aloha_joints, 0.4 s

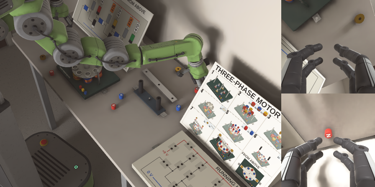R joints 36 29 25 37 156 87 60, 587 -554 833, 25 -15 -96, 52 85 0, 24, tips 19 -20 147, 18 20 147, -18 20 147, -18 -20 146. L joints -12 -27 63 77 121 146 83, 422 125 890, 0 -1 -100, -65 76 -1, 24, tips 18 20 147, 18 -20 146, -18 -20 146, -18 20 146. Torso joints 739. Base. Camera -427 -1011 2005, 52 40 -75, 62 -79 0
[-0.204, -0.474, 1.094, 1.342, 2.119, 2.555, 1.454, 0.19, 0.018, 0.020, 0.147, 0.018, -0.020, 0.146, -0.018, -0.020, 0.146, -0.018, 0.020, 0.146, 0.623, 0.511, 0.431, 0.638, 2.722, 1.526, 1.045, 0.19, 0.019, -0.020, 0.147, 0.018, 0.020, 0.147, -0.018, 0.020, 0.147, -0.018, -0.020, 0.146, 0.739, 0.000, 0.000, 0.000]

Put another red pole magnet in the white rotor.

[-0.204, -0.474, 1.094, 1.341, 2.119, 2.555, 1.454, 0.19, 0.018, 0.021, 0.146, 0.018, -0.020, 0.146, -0.018, -0.020, 0.146, -0.018, 0.019, 0.146, 0.617, 0.526, 0.394, 0.627, 2.735, 1.474, 1.080, 0.22, 0.019, -0.022, 0.147, 0.018, 0.022, 0.147, -0.018, 0.021, 0.147, -0.018, -0.021, 0.146, 0.739, 0.000, 0.000, 0.000]
